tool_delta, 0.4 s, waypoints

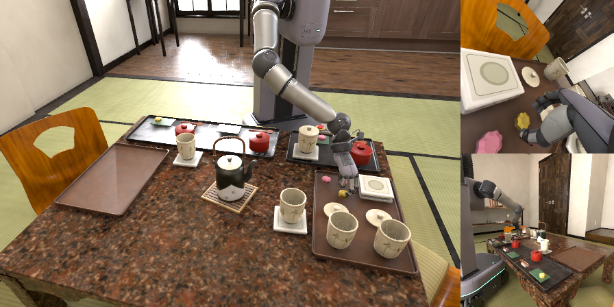R 348 629 682, 0 100 0, 14 0 -99, 40, tips 12 13 104, 20 66 105, 5 66 105, -8 34 55. Base. Camera 996, -2 58 81, 100 3 0

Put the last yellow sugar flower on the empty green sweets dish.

R500499524500500500501t500500500i500501500m500501500r500500500 B500500500
